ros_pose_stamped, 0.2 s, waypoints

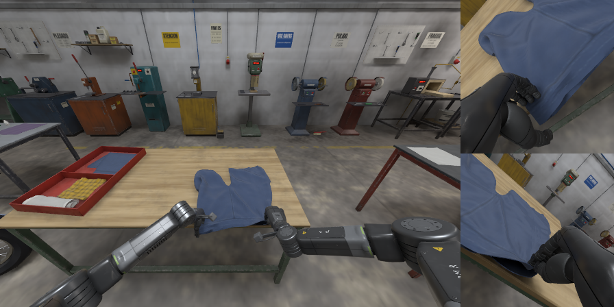R 526 -181 846, 41 0 -91, 91 5 41, 0, tips 10 50 122, 22 48 125, 2 54 128, -13 47 122, -28 49 109. L 499 137 821, -13 -1 -99, -99 9 13, 57, tips 15 -11 124, 21 -82 126, 4 -83 125, -12 -83 122, -28 -86 109. Base. Camera 82 -1 1497, 84 -1 -54, -1 -100 0
right_pose: {position: {x: 0.5261, y: -0.1810, z: 0.8456}, orientation: {x: 0.674, y: 0.709, z: 0.144, w: 0.151}}
right_gripper: {position: 0.0000}
right_thumb: {thumb_x: 0.0105, thumb_y: 0.0497, thumb_z: 0.1219}
right_index: {index_x: 0.0220, index_y: 0.0477, index_z: 0.1248}
right_middle: {middle_x: 0.0019, middle_y: 0.0544, middle_z: 0.1283}
right_ring: {ring_x: -0.0129, ring_y: 0.0472, ring_z: 0.1216}
right_little: {little_x: -0.0276, little_y: 0.0490, little_z: 0.1094}
left_pose: {position: {x: 0.4989, y: 0.1369, z: 0.8213}, orientation: {x: 0.674, y: -0.735, z: -0.044, w: 0.052}}
left_gripper: {position: 0.0568}
left_thumb: {thumb_x: 0.0148, thumb_y: -0.0107, thumb_z: 0.1244}
left_index: {index_x: 0.0211, index_y: -0.0823, index_z: 0.1257}
left_middle: {middle_x: 0.0041, middle_y: -0.0826, middle_z: 0.1255}
left_ring: {ring_x: -0.0124, ring_y: -0.0831, ring_z: 0.1217}
left_little: {little_x: -0.0275, little_y: -0.0858, little_z: 0.1092}
base: {forward: 0.0000, left: 0.0000, turn_left: 0.000}

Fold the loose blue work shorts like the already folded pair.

right_pose: {position: {x: 0.5261, y: -0.1810, z: 0.8454}, orientation: {x: 0.674, y: 0.709, z: 0.144, w: 0.150}}
right_thumb: {thumb_x: 0.0209, thumb_y: 0.0840, thumb_z: 0.0998}
right_index: {index_x: 0.0182, index_y: 0.0252, index_z: 0.1129}
right_middle: {middle_x: 0.0052, middle_y: 0.0355, middle_z: 0.1182}
right_ring: {ring_x: -0.0128, ring_y: 0.0480, ring_z: 0.1217}
right_little: {little_x: -0.0276, little_y: 0.0489, little_z: 0.1094}
left_pose: {position: {x: 0.4976, y: 0.1389, z: 0.8219}, orientation: {x: 0.676, y: -0.737, z: -0.012, w: 0.017}}
left_gripper: {position: 0.0565}
left_thumb: {thumb_x: 0.0148, thumb_y: -0.0108, thumb_z: 0.1244}
left_index: {index_x: 0.0212, index_y: -0.0825, index_z: 0.1259}
left_middle: {middle_x: 0.0041, middle_y: -0.0825, middle_z: 0.1257}
left_ring: {ring_x: -0.0123, ring_y: -0.0831, ring_z: 0.1217}
left_little: {little_x: -0.0274, little_y: -0.0859, little_z: 0.1091}
